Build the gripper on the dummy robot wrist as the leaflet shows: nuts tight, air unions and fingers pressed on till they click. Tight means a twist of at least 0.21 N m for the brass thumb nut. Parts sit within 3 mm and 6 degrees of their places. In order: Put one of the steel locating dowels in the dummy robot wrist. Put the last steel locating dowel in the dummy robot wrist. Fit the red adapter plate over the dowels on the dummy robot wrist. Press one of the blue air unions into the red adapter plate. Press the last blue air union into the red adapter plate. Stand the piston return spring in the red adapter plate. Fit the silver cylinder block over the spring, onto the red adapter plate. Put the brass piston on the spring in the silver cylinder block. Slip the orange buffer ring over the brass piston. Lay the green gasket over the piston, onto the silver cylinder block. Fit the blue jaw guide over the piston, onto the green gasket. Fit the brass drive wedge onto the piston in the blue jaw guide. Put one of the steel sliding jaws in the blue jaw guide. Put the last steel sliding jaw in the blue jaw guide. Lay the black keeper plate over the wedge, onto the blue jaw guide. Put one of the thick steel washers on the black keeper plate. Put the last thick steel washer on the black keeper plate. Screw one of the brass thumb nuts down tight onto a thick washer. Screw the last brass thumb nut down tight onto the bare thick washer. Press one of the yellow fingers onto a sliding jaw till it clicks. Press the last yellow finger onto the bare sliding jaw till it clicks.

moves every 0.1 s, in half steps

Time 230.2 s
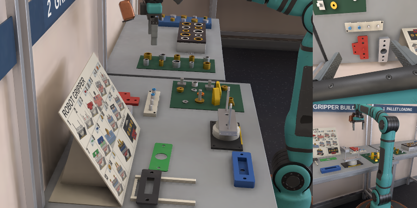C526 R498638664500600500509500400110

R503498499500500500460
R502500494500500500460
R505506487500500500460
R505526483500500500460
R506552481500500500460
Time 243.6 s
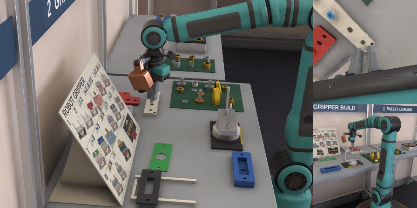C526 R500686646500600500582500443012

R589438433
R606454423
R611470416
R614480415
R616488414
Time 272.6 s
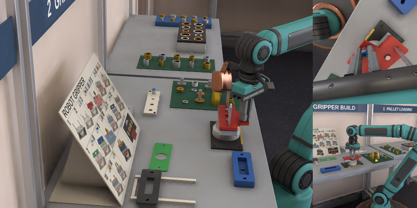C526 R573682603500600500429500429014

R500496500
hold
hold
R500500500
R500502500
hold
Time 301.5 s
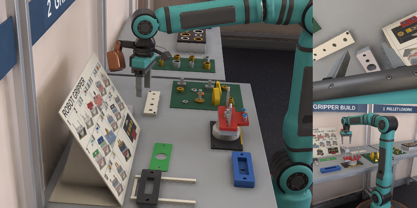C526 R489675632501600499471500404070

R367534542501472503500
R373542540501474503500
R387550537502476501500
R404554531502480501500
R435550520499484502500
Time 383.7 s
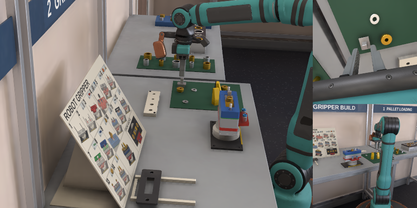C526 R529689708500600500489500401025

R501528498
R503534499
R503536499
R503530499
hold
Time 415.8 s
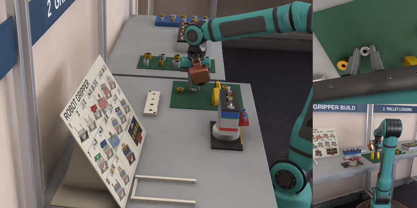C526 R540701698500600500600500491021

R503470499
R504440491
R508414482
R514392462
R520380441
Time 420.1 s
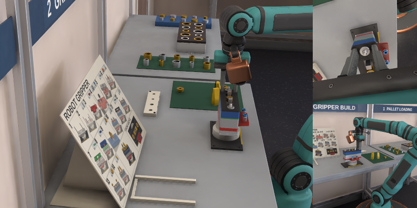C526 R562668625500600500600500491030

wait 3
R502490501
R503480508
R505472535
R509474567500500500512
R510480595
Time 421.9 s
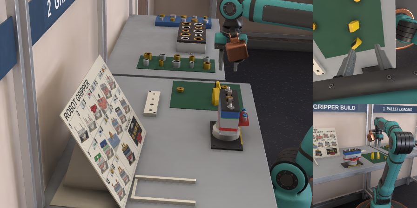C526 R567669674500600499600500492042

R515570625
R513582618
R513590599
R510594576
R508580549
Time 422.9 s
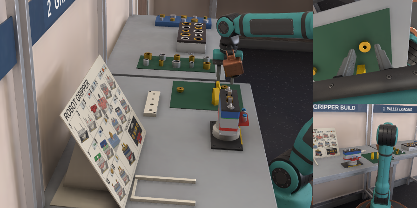C526 R570694701500600500600500492042

hold
R502510501
R502520501
R502530501
R500530500
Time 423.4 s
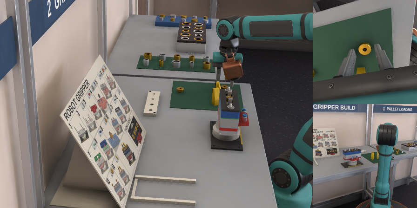C526 R570697701500600500600500491042

R500522500
hold
hold
hold
R502498501500500500460
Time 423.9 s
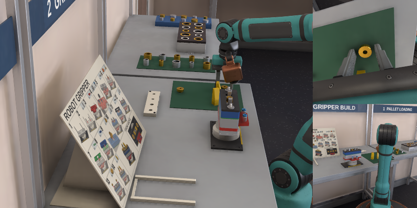C526 R570700701500600500600500491042

R502498501500500500460
R502498501500500500460
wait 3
R502486501
R501470498
R499440491
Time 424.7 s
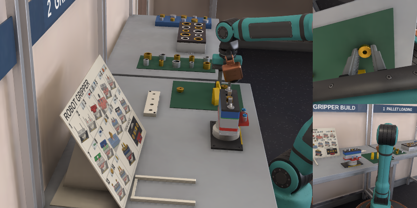C526 R570699701500600500600500491027

R500414480
R497390460
R497380440
R494382415
R492392399
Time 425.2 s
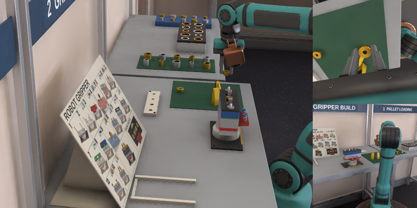C526 R569679693500600500600500491027

R490406383
R488418374
R490434370
R489446372
R490460374
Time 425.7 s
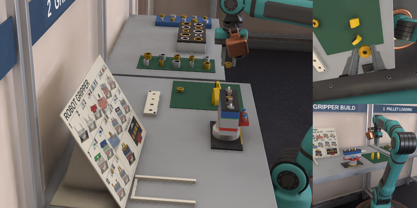C526 R567663669500600501600500491027

R488470378
R488478380
R488484380
R488490378
R488498378
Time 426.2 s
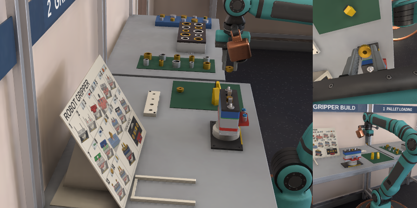C526 R564658645500600501600500491027

R488504380
R489510398
R492514425
R495514455
hold
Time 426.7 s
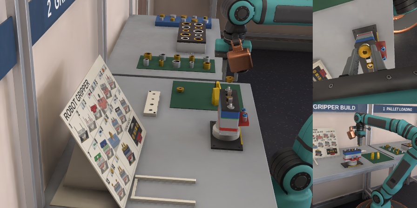C526 R562660627500600501600500492027

hold
hold
hold
hold
R501504498
R501506498
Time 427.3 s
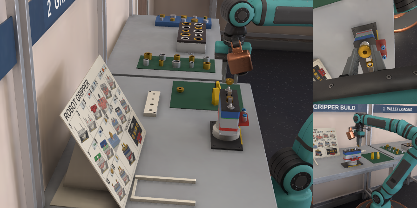C526 R562661625500600500600500491027

R501510498
R500512500
R502512501
R502512501
R502512501
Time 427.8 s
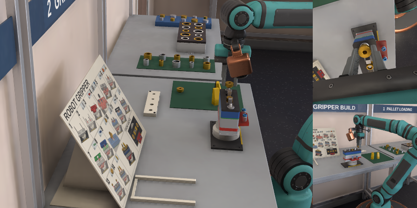C526 R562663625500600500600500491027

R500510500
hold
hold
R502502501500546500500
R502502501500592500500
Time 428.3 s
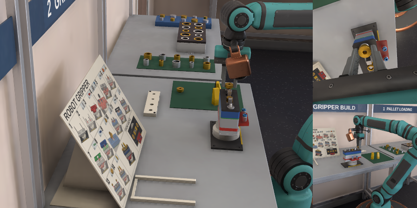C526 R562664625500600500598500482027

R502502501500632500500
R502502501500646500500
R502502501500650500500
R502502501500650500500
R502502501500650500500
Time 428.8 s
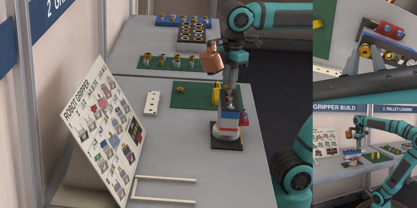C526 R562664625500600500548500412027

R502502501500650500500
R502502501500652500500
R502502501500652500500
R503502499500652500500
R503502499500650500500
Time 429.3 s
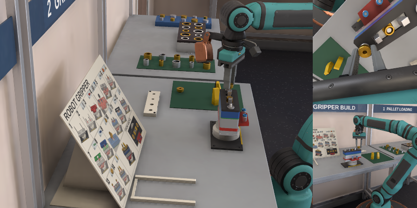C526 R562664625500600500441500419027

R503500499499650502500
R503500499499650502500
R503500499500652500500
R503500499500652500500
R501500498500652500500
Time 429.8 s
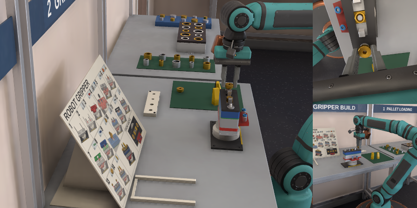C526 R562664625500600500401500510027

R501500498500650500500
R501500498500650500500
R501500498499642502500
R500500500499604502500
hold
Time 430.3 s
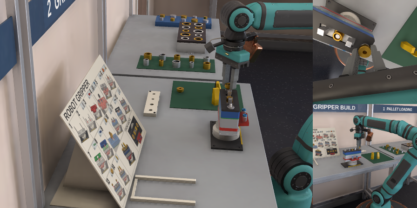C526 R562664625500600500448500585027

R500500500500522500500
hold
hold
hold
R500500500500500500510
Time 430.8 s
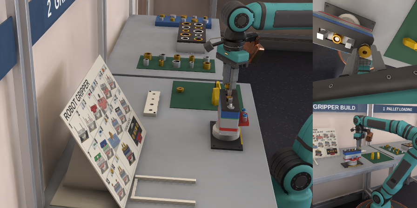C526 R562664625500600500452500588027

R500500500500500500506
hold
hold
R503498499500492500500
R503500499500478500500
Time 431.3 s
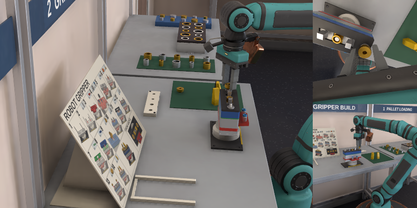C526 R562665625500600500451500587033

R503500499500448500500
R500500500500410500500
R500498500500380500500
R500498500500362500500
R502498501500356500500
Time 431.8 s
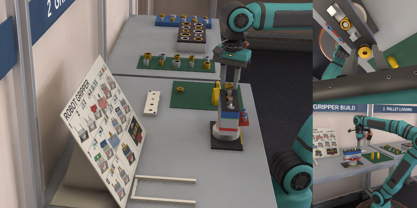C526 R562665625500600500407500537033

R502498501500356500500
R502498501500356500500
R500498500500356500500
R500500500500354500500
R500500500499354502500
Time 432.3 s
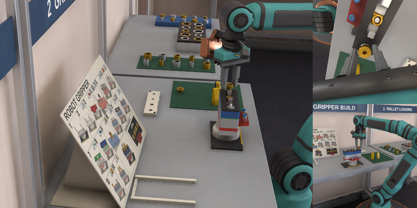C526 R562665625500600500419500442033

R502500501499354502500
R502498501499354502500
R502498501500356500500
R500498500500356500500
R501498498500356500500
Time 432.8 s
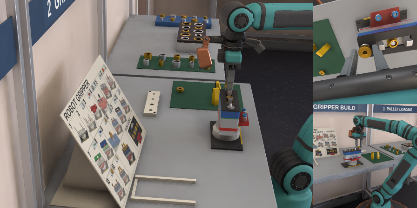C526 R562665625500600500505500400033

R501498498500354500500
R502498501500354500500
R502498501500354500500
R502500501500356500500
R500500500500356500500
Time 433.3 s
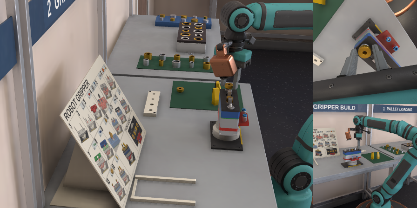C526 R562665625500600500587500451033

R500500500500356500500
R500498500500354500500
R500498500500354500500
R500498500501354498500
R500498500501356498500
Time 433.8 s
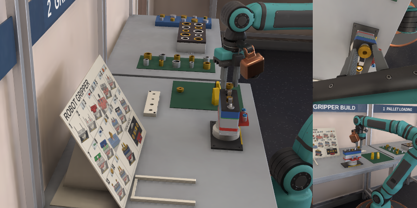C526 R562665625500600500588500547033

R500498500501356498500
R502498501500356500500
R502500501500354500500
R502500501502378501500
R500500500502420501500
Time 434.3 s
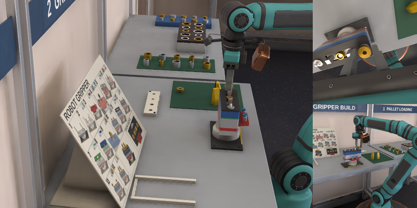C526 R562665625500600500513500599033

hold
R501498498
hold
hold
R502498501500500500467
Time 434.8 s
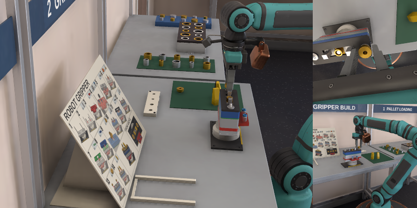C526 R562665625500600500503500600031

hold
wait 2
R502498501500508500500
R500498500500546500500
R500498500500590500500
R500498500500626500500
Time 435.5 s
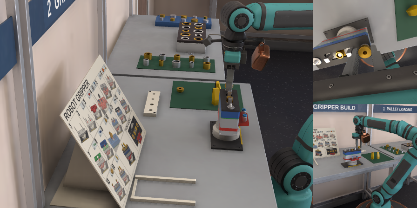C526 R562665625500600500522500598027

R500498500498642499500
R502498501498648499500
R502498501499650502500
R502498501499650502500
R502498501499648502500
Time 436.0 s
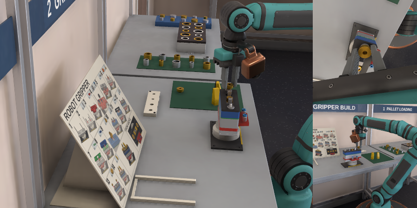C526 R562665625500600500594500534027

R502498501499648502500
R502498501499648502500
R502498501499650502500
R502498501499650502500
R502498501499650502500
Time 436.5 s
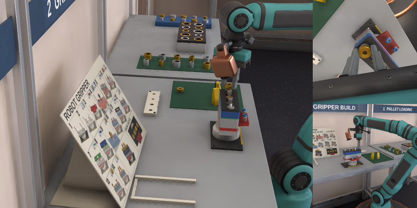C526 R562665625500600500578500437027

R502498501500648500500
R502498501500648500500
R502498501500648500500
R502498501500650500500
R502498501500650500500
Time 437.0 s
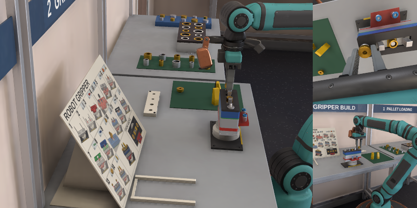C526 R562665625500600500487500401027

R502498501500650500500
R502498501500648500500
R502498501500648500500
R502498501500648500500
R502498501500650500500
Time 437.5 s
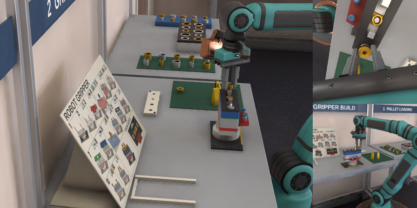C526 R562665625500600500408500460027

R502498501500650500500
R502496501500650500500
R502496501500648500500
R502496501500648500500
R502496501500642500500
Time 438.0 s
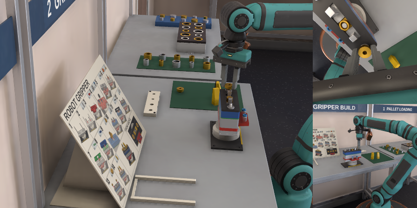C526 R562665625500600500419500558027

R502496501500604500500
hold
R502496501500522500500
hold
hold
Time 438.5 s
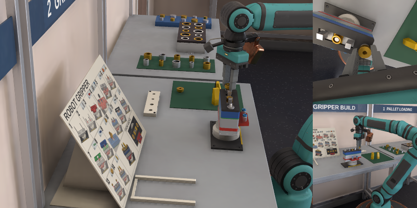C526 R562665625500600500453500588027

hold
R502496501500500500510
R502496501500500500507
hold
hold
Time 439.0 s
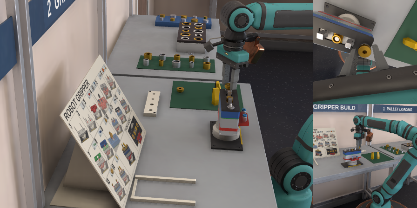C526 R562665626500600500453500588034

R501500498500476500500
R501500498500432500500
R500500500500390500500
R500498500500364500500
R500498500500354500500
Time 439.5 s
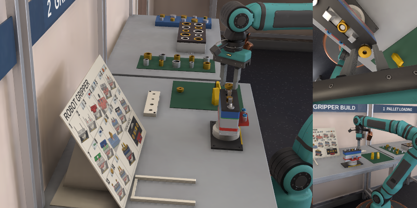C526 R562665625500600500413500549034

R500498500500352500500
R502500501500350500500
R502500501502350501500
R502498501501350503500
R500498500499352502500
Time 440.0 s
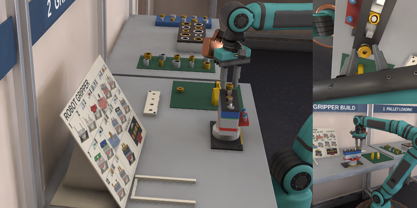C526 R562665625500600500409500459034

R500498500500352500500
R501498498500352500500
R503498499500350500500
R502498501500350500500
R502500501500352500500
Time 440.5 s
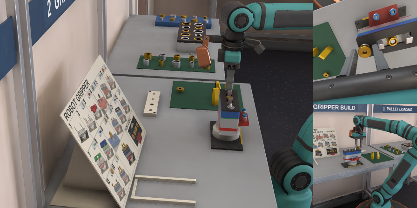C526 R562665625500600500498500400034

R500500500500352500500
R500500500500352500500
R500498500500350500500
R502498501500350500500
R502498501500352500500
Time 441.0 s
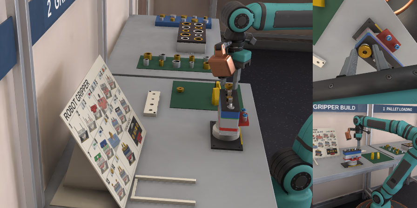C526 R562665625499600500585501447034

R502498501500352500500
R500498500500352500500
R500498500501350498500
R500500500501352498500
R500500500501352498500
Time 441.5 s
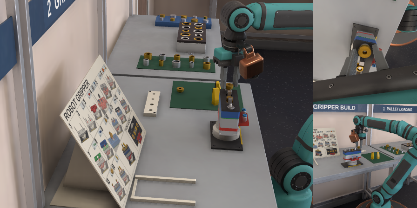C526 R562665625500600500589500545034

R500500500500352500500
R500498500500350500500
R503498499500350500500
R503498499502376501500
R502498501502420501500
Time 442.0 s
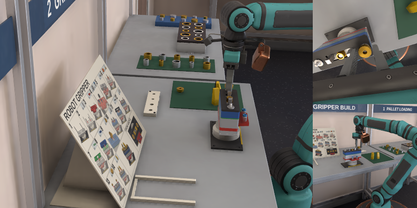C526 R562665625500600500520501598034

R500498500
hold
hold
hold
R502500501500500500467
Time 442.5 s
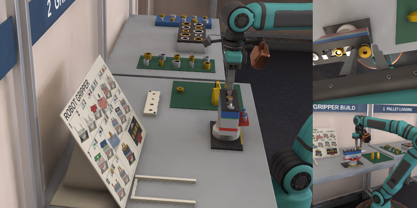C526 R562665625499600500503500600034

hold
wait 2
R502500501500508500500
R502500501500546500500
R502500501500590500500
R502500501498626499500
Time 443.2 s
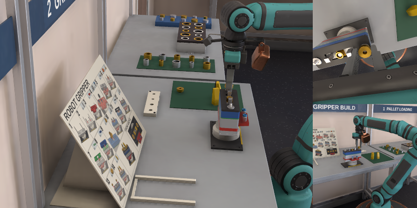C526 R562665625499600500515500599027

R502500501498642499500
R502500501498648499500
R502500501498650499500
R502500501500650500500
R502500501500650500500
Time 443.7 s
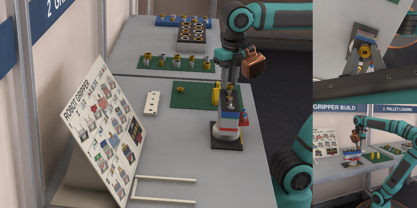C526 R562665625500600500594500535027

R500498500499650502500
R500498500499650502500
R500498500499648502500
R500498500499648502500
R500498500499648502500
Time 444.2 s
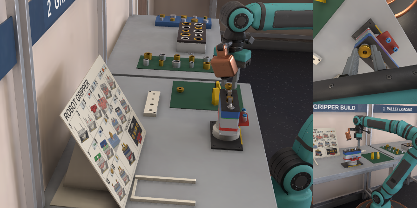C526 R562665625500600500578500437027

R500498500499650502500
R500498500500650500500
R500498500500650500500
R502498501500648500500
R502498501500648500500
